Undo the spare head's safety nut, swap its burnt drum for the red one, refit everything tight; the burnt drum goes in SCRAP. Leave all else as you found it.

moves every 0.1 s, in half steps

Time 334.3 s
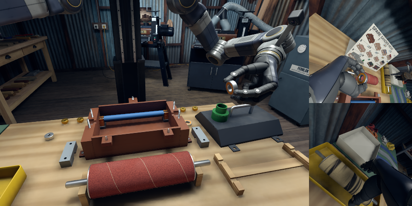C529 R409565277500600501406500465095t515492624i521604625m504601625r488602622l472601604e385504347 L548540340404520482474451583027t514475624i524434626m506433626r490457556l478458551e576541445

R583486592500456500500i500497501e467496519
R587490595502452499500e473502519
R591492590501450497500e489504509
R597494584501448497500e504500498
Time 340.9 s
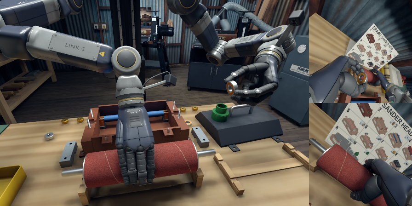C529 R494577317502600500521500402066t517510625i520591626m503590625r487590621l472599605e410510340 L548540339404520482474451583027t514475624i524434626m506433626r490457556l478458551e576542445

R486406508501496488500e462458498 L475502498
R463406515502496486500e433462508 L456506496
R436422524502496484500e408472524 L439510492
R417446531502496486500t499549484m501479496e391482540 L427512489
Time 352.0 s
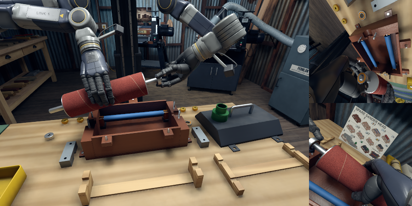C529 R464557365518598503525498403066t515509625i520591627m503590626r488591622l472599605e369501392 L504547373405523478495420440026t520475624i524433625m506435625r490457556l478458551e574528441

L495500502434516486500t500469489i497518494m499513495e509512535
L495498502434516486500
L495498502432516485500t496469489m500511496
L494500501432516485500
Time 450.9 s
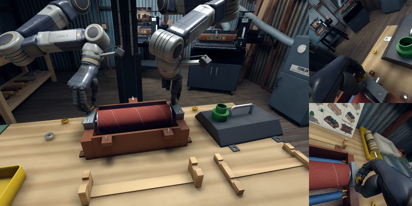C529 R445570369501600499462499407018t514531625i524564626m506565625r490543556l478542551e376528399 L518570382500600500471500404018t516469624i524436626m506436626r490457556l478458550e558494406

R500500504501456502500t500499500i500501500m500501500e457468513 L499500503499454498500t500501500i500499500m500500499e514510511
R497500503501416502500t500498500i500502500m500502500 L499500503499414498500t501503500i500498500m500499500
R497500503501398502500t500497500i500503500m500503500e402414544 L501500502497398499500t501503500i500497500m500497500e553520540
R498500505500392500500t500496500i500504500m500504500 L502500504498392501500t501504500i500497500m500496500
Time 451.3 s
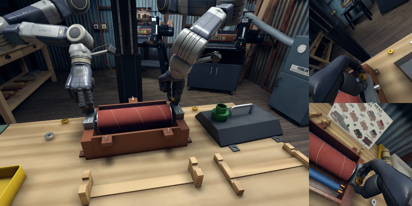C529 R445570369500600500526500403024t515528625i524567626m505567625r490543556l478542551e362516405 L518571382501600499536499407024t516472624i524433626m506433626r490457556l478458550e565497412

R498500505502394499500e435376527 L503498503500394500500m500497500e566514564
R499498503501418497500t500497500i500501500m500501500r500499502l500499501 L503498503500418500500t500502500r500501502l500501502
R499496498498446496500m500499500r500498502 L503498503500446500500t499500500i499500500r500503504l500501503
R497498499499460498500r500498503l501498503 L501500502500460500500t499500500r500502506l501502506e523506531
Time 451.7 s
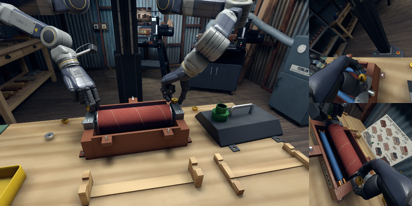C529 R444570369501600500573499432029t515525625i524569626m505569625r490542557l478541552e353494407 L519570382501600500580499440029t516475624i524431626m507431626r490459559l478459553e576500424

R498500501500462500500t500500499m501499500r500497504l501499505 L499500503498464501500r500501504l501501503
R499500503502462499500r500499506l500499504 L499500503498464501500l500500502e523498531
R501498502499464498500l500499503e543412465 L502498504500464500500r500500502l500500502
R502496499497468499500l500500502e527456481 L502498504500466500500
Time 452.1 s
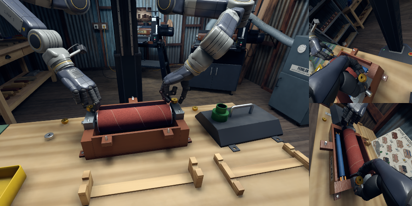C529 R444570369501600500589499455029t515525624i524569626m506569626r490540563l478539557e360475401 L519570382501600500593499464028t516475624i524432626m507431626r490460563l478460557e581500430

R500498500500470500500 L499498503498470501500r500500502
R499500503500472500500r500500501l501500502 L499498503500472500500r500500502l500500502
R500498504499472498500r500500502e470576522 L499498503500472500500r500500502
R499498503499470498500 L499500503499472498500r500500502
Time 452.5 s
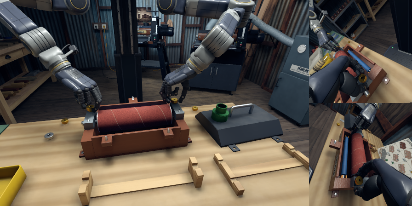C529 R444570369501600500597499475029t515525624i524569626m506568625r490540565l479539559e356483404 L519570382501600500599499486028t516475624i524432626m507431626r490460565l478460559e584500436

R501500502500470500500l500500501e487572515 L499500503500472500500
R503500501500470500500 L501500502498472501500l501501501
R501500502500454500500e508568499 L502500504497456499500
R501500502500428500500 L502500504499428498500e520470539
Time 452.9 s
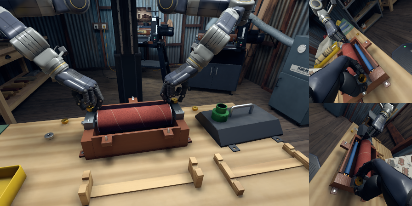C529 R444570369502600500600498507029t515525624i524569626m506568625r490540566l479539560e355497406 L519571383502600500598498517028t516475624i524432626m507432625r490460566l479461560e587498442

R501498502500420500500 L501500502500420500500
R500498500498436501500 L500500500498436501500m499500500e508442512
R500500500498452501500 L498498501498452501500e499428492
R498500501500460500500 L498498501500458500500
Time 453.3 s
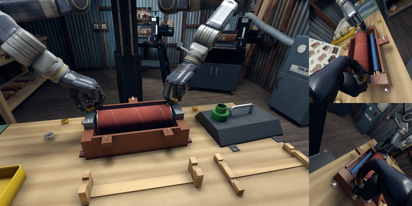C529 R445570368502600500586498550029t515525624i524569626m506568625r490540566l479539560e363503398 L519571382502600500581498559028t516475624i524432626m506432625r490460566l479461560e589485446

R499500503500460500500 L497498503500460500500e485442476
R499498503500460500500 L498498505500462500500e493474490
R499498503498458501500 L496500506501458502500e509536516
R501500502498454501500 L499500503501452502500e520588535
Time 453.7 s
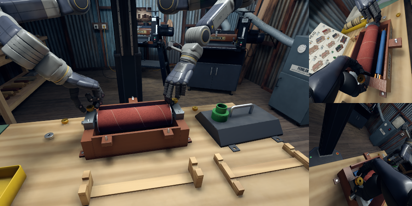C529 R444570369502600500566499575029t515525624i524569626m506568625r490540566l479539560e369503392 L518571383501600501559498581028t516475624i524432626m506432625r490460566l479461560e588481445

R503500501500450500500 L502498499497448499500
R501498502500450500500e545490469 L502498499497448499500
R499500503498438501500 L500498500499436498500
R499500503498414501500e577474457 L498500501499412498500e469610479
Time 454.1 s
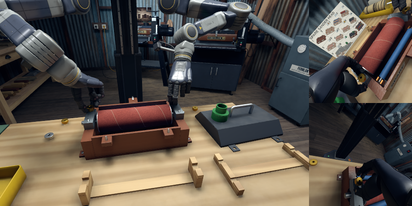C529 R444570369502600501526499597029t515525624i524569626m506568625r490540566l479539560e379501385 L519571383501600501516498599028t516475624i524432626m506432625r490460566l479461560e589503451

R501500502500396500500t500503501i500494500m500495500e588472456 L497498499497396499500t499495500i500507499m500505500
R502498499500392500500e587472463 L499498498497390499500
R503500501498398501500t500504500i500494500m500495500 L498500501499396498500t500495500i500506500m500505500e420582420
R501498502497408499500t500506500i500494500m500494500 L497500503501408497500t501500500i500499500m500505500
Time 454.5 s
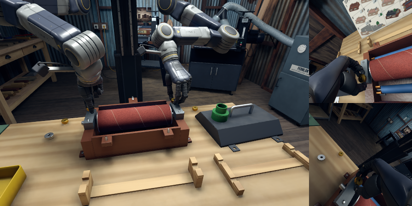C529 R445570368501600501449500586021t515528625i524564626m506564626r490540566l479539560e396495378 L519570382500600500441500581021t514472625i524437626m506436626r490460566l479461560e576525438

R499498503499452498500i499499500m500499500 Lt502493498i499502499m500502499r500500499l500500499
R496500502500522500500t500504499i499495498m500498498 L497502503502522499500t502487496i499505498m500504497r500500497l500500497
R498500501500576500500t501510496i498493497m500495497r500500498l500501498e463520510 L499500503502574499500t502482495i499509498m500508496l501500497e564444544
R499500503500600500500t503516495i498490497m499491496r500500497l501500497 L499500503500600500500t500489497i499506498m500505498r500500497
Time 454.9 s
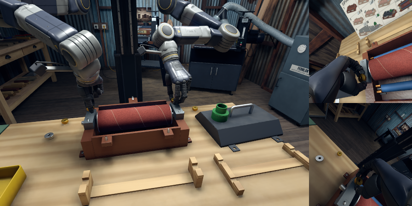C529 R445570368501600501471500596019t514529624i524563625m507563625r490540565l478539558e395496378 L518570382501600501461499592018t516470624i524437625m506437625r490460564l479461557e576524439

R499500503502608499500t503515496i499492498m499492497l501501497e429522528 L499500503500608500500t500489497m500505498r500500497l501499497e574406572
R496498502502608499500t503511497i499493498m500494498r500500497l501501497 L498500505502610499500t500487496i499506498m500506498r500500497
R496498502502596499500t502512497i499494498m500495498r500500497e425514538 L500500504503598501500t500485496i499508498r500500497l500500498
R496498502500574500500t503514497i499493498m500494498l500500498 L499500503501574502500t500485495m500508497r500500497l500500498
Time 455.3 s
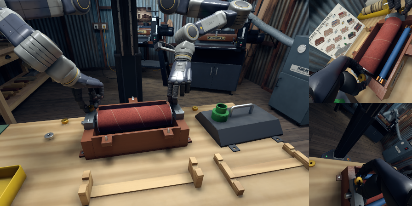C529 R445570368502600501544498590018t514529624i524562626m506562625r490540561l479540555e379500385 L519571383502600501534498594018t516469624i524437625m506436625r490460560l479460554e589502450

R497498503500556500500t503515496i498492498m500493497r500500497l500500498 L499500503499558503500l500500498
R497498503500550500500t504516495i498491497m500492496l500500498e459504530 L497500503501554502500r500499497l500499498
R497498503500550500500r500501497l500501498 L499500503501550502500
R497498503500546500500l500501498 L501498502500544500500e484444470
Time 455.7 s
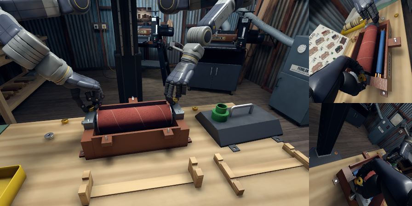C529 R445570368501600501575498566018t514530624i524562626m506562625r490541558l479541552e369501392 L519571383501600501568499574018t515469624i524437625m506437625r491459557l479460552e588481445

R497498503500542500500 L500498500500540500500r499499499l500499499
R498498505500540500500r499501499l500501499e473494523 L500500500500542500500
R498498505500540500500 L501498502500542500500
R498498505500544500500 L501498502500546500500m500507498r500498499
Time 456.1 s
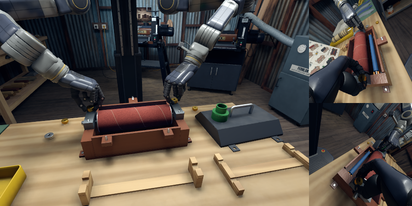C529 R445570368502600501592498538018t514530624i524562625m506563625r490542557l478542551e362500398 L519570382502600500587498549018t516470624i524437625m506437625r490458556l478459551e589487446

R498498505500564500500r500501499e464480536 L501500502500566500500e493558485
R495498504499584503500 L498500501500586500500
R496498506500572500500 L498498501500576500500
R498498505500548500500e492452506 L498498501500550500500
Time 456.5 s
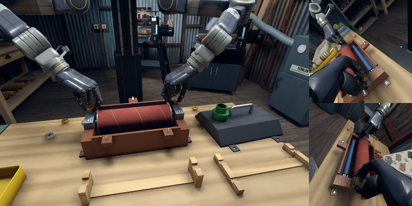C529 R444570369502600500599498487018t514530624i524563626m506563625r490543556l478542551e355494406 L519570382501600500600499498018t516470624i524437625m506437625r490457556l478459551e586498440

R498498505500534500500e505442491 L498500501500536500500t499487496m500506497
R498498505498532501500 L499498503500532500500
R498498505498532501500 L499498503499532498500t499485495e483500468
R498498505499530503500 L498500501499532498500
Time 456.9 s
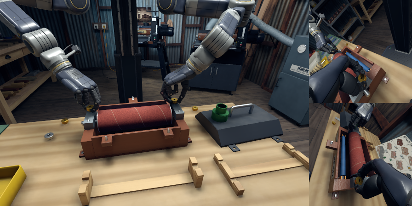C529 R444570369502600500593498462018t514530624i524563626m506563625r490543556l478542551e357481403 L519571382501600500596499473018t515470624i524437625m506437625r490457556l478459551e583499435

R499498507501530502500e519460485 L498498501500532500500
R500498509501532502500e488522508 L498498501500536500500t499485496
R500498509500536500500e465576529 L498498501499538498500
R499498507500540500500t506515496i498490497m499490497 L498498501499540498500
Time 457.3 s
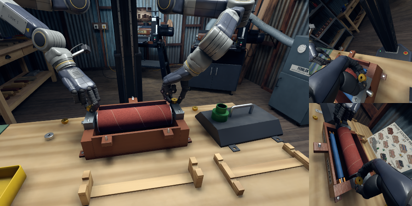C529 R444570369502600500580499439018t513531624i524563626m506564625r490543556l478542551e355484405 L519571382501600500585499448018t515470624i524437625m506437625r490457556l478459551e579499428

R499498507500540500500 L498498501500540500500e471498460
R501498506499540503500 L498500501500540500500
R501500506500558504500 L498500501500558500500
R501500506501586502500e536616493 L498498501500586500500e439488438
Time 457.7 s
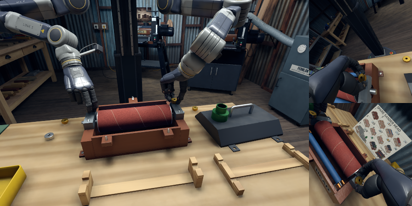C529 R444570369501600500549500413017t516531624i524564626m506563626r490543556l478542551e353504410 L519571382500600500557500418018t515470624i524437625m506437625r490457556l478459551e573499420

R502498505500604500500 L498500501499604498500
R502498505501608502500e595600448 L496500502499608498500e432480441
R502498505502602504500t502515495i499488496e604570440 L496498502500602500500
R502498505500592504500 L498498501500592500500
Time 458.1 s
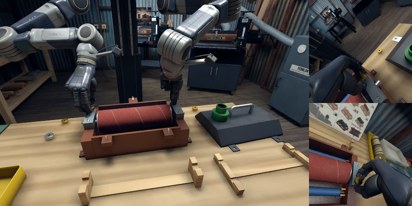C529 R444570369501600500473501404017t516530624i524563626m506562625r490543556l478542551e370524401 L519570382500600500484500401018t515469624i524437625m506436625r490457556l478459551e560494408

R503498507499562503500 L496498502500562500500
Ri498490497m500493496 Lt499487496i498509497m500507498
R502498505501502502500t501507499i499495499m500496499 Lt499494498i499504499m500503499
R502498505501496502500t500499500i499500500m500499500 L499500503497498499500t500501500i500501500m500500499
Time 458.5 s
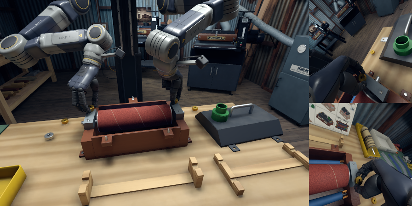C529 R445570369501600500455500411018t515530624i525564626m506563626r490543556l478542551e379530399 L518570382500600501466501406019t515470624i524436626m506436625r490457556l478459551e557493406

Rt500498500i500501500m500501500 Lt500502500i500499500m500499500
R501498506501496502500t500497500i500502500m500502500 L499500503500498500500t500503500i500497500m500497500
Rt501496500i500503499m500503499 L498498501500498500500t500503500i500497500m500497500
hold
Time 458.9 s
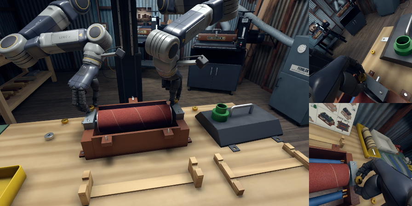C529 R445570369501600500457501410026t515526624i525567626m506567625r490543556l478542551e379530399 L518570382500600500467500406026t515473624i524433626m506433625r490457556l478459551e557493406

Rt500498500 Li500499500
R501498502498478501500e477480502 L502500504500478500500e506502504
R500498500500444500500 L502500504500444500500i500499500
R498498501500418500500e412436529 L501500502500418500500r500502504l500500502e536516526
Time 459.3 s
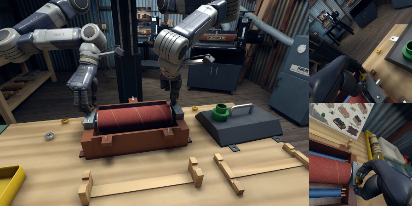C529 R445570369500600501484501401027t515525624i525568625m506567625r490543556l478542551e373526400 L518571382500600500494500400027t515474624i524432626m506432625r490457556l478459551e559494407

R497500503499402498500i500501500m500501500r500500501 L502500504500402500500t500501500r500501503l500501503
R497498503499394498500r500498503l500500503e409398546 L502498504500394500500r500502507l501502506e562518551
R500498504499390498500i499500500r500498506l501498505 L503498503500392500500
R499498503499410498500l500499503 L503498503500412500500r500500504l500500503e554510557
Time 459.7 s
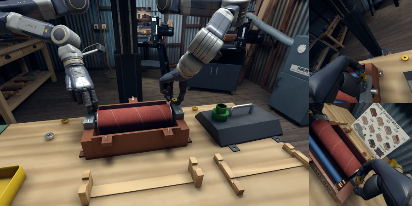C529 R444571370500600500558501419028t515525624i524569625m506569625r490540561l478541555e355504408 L519570382500600501567500426028t515474624i524431626m506432625r490459563l479461557e572498418

R499496498499442498500r500500504 L502498504500442500500r500500502l500500502
R502496499499460498500m501499500r500500502l500500502 L501498502500460500500r500500502l500500502
R500498500499466498500l500500502e514426478 L501500502498466501500
R498500501501466497500r500500502 L499500503498468501500
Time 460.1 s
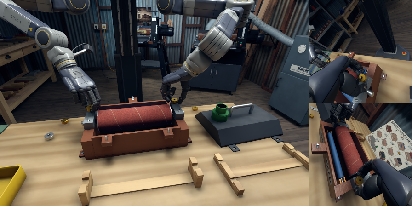C529 R444570369500600500581500441028t515525624i524568625m506568625r490540563l478541557e355486405 L519571382500600500587500450028t515474624i524431626m506432625r490459565l478461559e578499427

R499498503502466499500l500500501e538414468 L499498503500468500500r500501501e515500524
R500498500498468501500e532440474 L501498502500468500500
R500498500498468501500e509492491 L502500504500468500500
R501500502500468500500l501499501 L502500504500468500500
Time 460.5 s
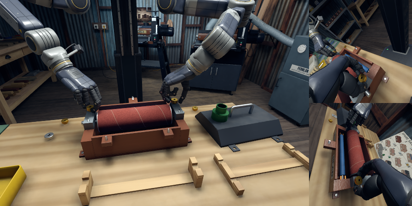C529 R444570369500600500593500463028t515525624i524568625m506568625r490541565l478540557e360474401 L519571382500600501596500473028t515474624i524431626m506432625r490460566l479461559e582499432

R502500504501468497500r500500501e467580524 L499498503500468500500
R500498504499468498500e475584522 L497498503500468500500
R499498503500468500500l500499501e487572515 L499498503499470498500
R501498502500468500500 L501500502499470498500
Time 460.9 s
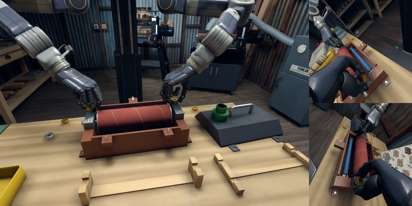C529 R444570369501600501599499486028t515525624i524568625m506568625r490540566l478539559e355490405 L519570382501600501600499497028t515474624i524431626m506432625r490460566l479461559e585499438

R501500502500454500500 L501500502498454501500e517484534
R500500500498428501500 L502500504498430501500
R501498502500420500500 L502498504500420500500e519450537
R501498502500438500500e535518465 L501498502500438500500i499500500
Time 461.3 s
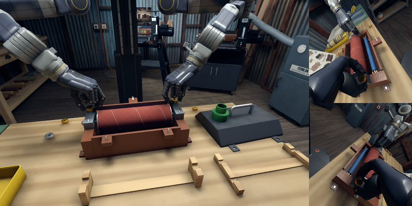C529 R444570369501600501594499535028t515525624i524568625m507568625r490540566l478539559e359500401 L519571383501600501589499545028t515474624i524431626m506432625r490460566l479461559e589492446

R500500500500460500500 L498498501500460500500e497450493
R498500501500468500500 L496500502500470500500e493448485
R499500503500470500500 L497500503500470500500
R499498503498472501500 L499498503500470500500
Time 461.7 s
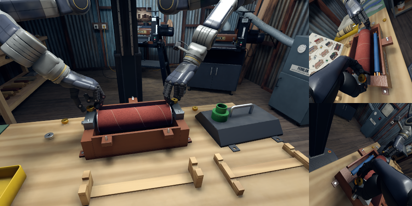C529 R444570369501600501582499557028t515525624i524568625m507568625r490540566l478539559e365501396 L519571382501600501575499566028t515474624i523431626m506432625r490460566l479461559e588479444

R499500503498472501500e525496478 L499498503500470500500e482450475
R501500502500468500500 L498500505500470500500e493482490
R501500502500464500500 L496500506501464502500
R501498502500460500500 L499500503500458500500
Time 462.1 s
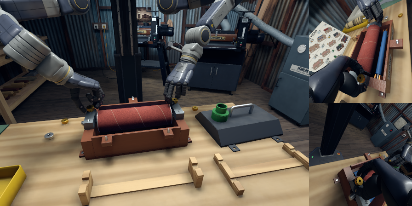C529 R444570369501600501565499576028t515525624i524568625m507568625r490540566l478539559e370501391 L518571383500600502557499582028t515474624i523431626m506432625r490460566l479461559e587477443

R501498502500456500500 L502498499497454499500
R501498502500454500500e540494473 L502498499497454499500
R501500502498448501500 L500498500500446500500
R498500501498424501500e570476460 L498500501500424500500e478606490
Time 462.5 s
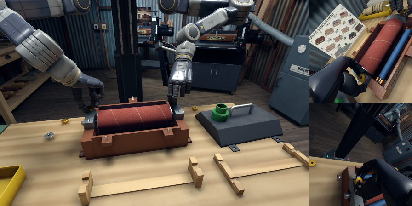C529 R445570369501600500530499596028t515525624i524568625m507568625r490540566l478539559e379500385 L519571383499600501520499598028t515474624i523431626m506432625r490460566l479461559e590498450

R500500500500416500500 L498498501499416498500
R503498501500448500500e543504483 L500498500499446498500
Re509522500
R497500503500492500500t500504500i500497500m500496500 L497500503499492498500t500497500i500506499m500504500
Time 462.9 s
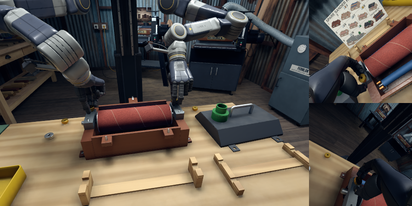C529 R445570368501600501497499600028t515525624i524568625m507568625r490540566l478539559e388500381 L519571382500600500486500599028t515474624i523432626m506432625r490460566l479461559e585512446

R497500503500456500500t500505500i500496500m500495500 L495498504500456500500t500496500e472534462
R499498503498416501500i500496500m500495500 L496498502500416500500i500506499m500504500
R503498501498406501500t500499500i500496500m500495500e557480481 L498502501502406499500t500496500i500499500m500499500e423572427
R502500504500424500500t499499500i500496500m500500499 L499502503502424499500t500499500i500501500m500501500
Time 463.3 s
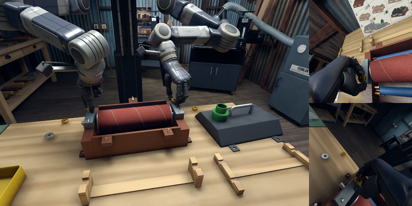C529 R445570369500600501443500582021t516527625i524565626m506563626r490540566l478539559e397498378 L518570382499600500435499576022t515471624i524435625m506434625r490460566l479461559e575523435

R499498503500488500500t499504499i500499500m500498499 L500500504501486497500t501492498i499503499m500504498r500499498l500500499
R498498501500552500500t500511498i499496499m500496498r500500498l501501499e479510507 L499498503499552498500t502486496i499508498m500508497r500500497l501500497e542464529
R498500501500590500500t501516496i499494498m499493498r500500497l501501497 L499498503500590500500t501490497i499506498m500506498r500500497
R498500501500604500500t502512497i499495498e436522524 L499498503500604500500r500500497e577412573
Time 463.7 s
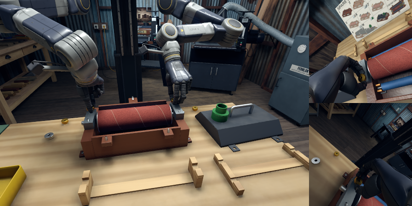C529 R445570368500600501481499598018t514530624i524563625m506563625r490540564l479540557e393499379 L518571383500600501470499595019t516470624i523437625m506436625r490460563l479461557e580519440

R497500503500608500500t503512497i499494498m500493498r500500497l501500498 L500498504500608500500t500489497r500500497l500500498
R497500503500604500500r500500497l500500498 L500500504501606502500t500487496i499506498m500505498r500500497l500500498e545382546
R497498503502580499500m500493497l500500498 L499498503499582503500t500486496i499508498m500506498r500500497l500499498
R497498503502554499500t503515496i499493498m499492497r500500497l500500498 L499498503499556503500r500500497l500499498
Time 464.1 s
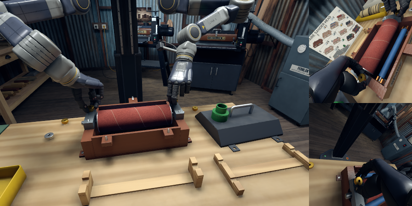C529 R445570368501600501547499588018t514530624i524563625m506562625r490540560l479540555e377504387 L519571383500600501537499593018t516469624i524436625m506436625r490460560l479460554e590496449

R497500503500544500500t503516495m499491496l500501498 L499498503501544502500l500499498
R497498503498542501500t503517495i499492498r500501497l500501498 L499498503501542502500t500492498i499505499m500505499r500499498l500499498e482406460
R497498503500540500500l500501498 L497500503500542500500t500491497m500505498l500499498e475406454
R497498503500536500500r500501498l500501498 L499498503500538500500e475436463
